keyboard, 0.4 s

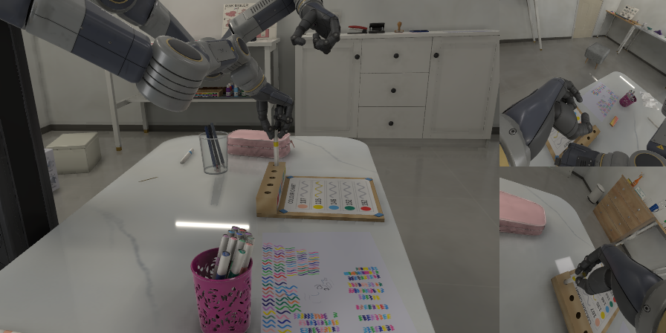R 55 271 1041, 5 100 1, 86 -5 51, 3, tips 15 37 124, 24 53 125, 6 56 125, -11 43 56, -22 42 51. L 127 61 963, -48 64 -60, -83 -10 55, 14, tips 18 -26 107, 17 -67 108, 6 -44 74, -10 -40 66, -22 -39 60. Base. Camera 404, -1 33 95, 100 3 0

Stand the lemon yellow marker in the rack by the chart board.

R> z9 thumb 0 -8 1 index 0 7 1 middle 0 7 1
